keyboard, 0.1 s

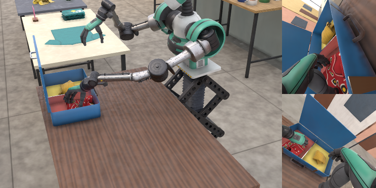R -284 663 1758, -1 100 1, -94 0 -33, 84, tips 15 -3 124, 21 96 125, 4 96 125, -12 97 121, -28 97 106. L -380 930 1520, -35 91 -23, 65 6 -76, 76, tips 15 -1 124, 21 -92 125, 4 -93 125, -13 -93 122, -28 -93 108. Base. Camera 960, -1 50 87, 100 2 0

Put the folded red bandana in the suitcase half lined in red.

R> x1 L> f1
